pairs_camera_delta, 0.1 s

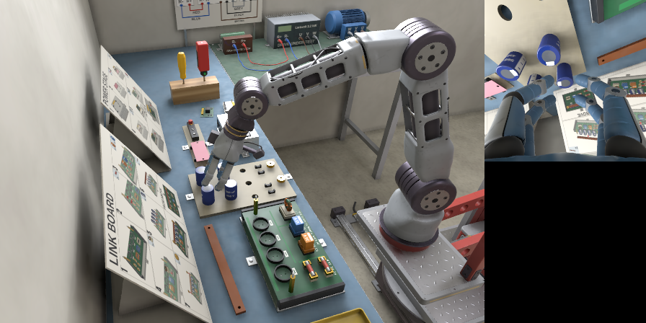R -76 43 964, -38 74 55, -6 57 -82, 32, tips 18 -24 147, 18 24 147, -18 24 147, -18 -24 147. Base. Camera 715, 0 -79 -62

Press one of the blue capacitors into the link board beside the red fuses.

position x=-6 y=+6 z=+3 rotation rx=+0.8 ry=+4.3 rz=-6.3 grip=+1 thumb thumb_x=+0 thumb_y=+0 thumb_z=+0 index index_x=+0 index_y=+0 index_z=+0 middle middle_x=+0 middle_y=+1 middle_z=+1 ring ring_x=+0 ring_y=+0 ring_z=+1
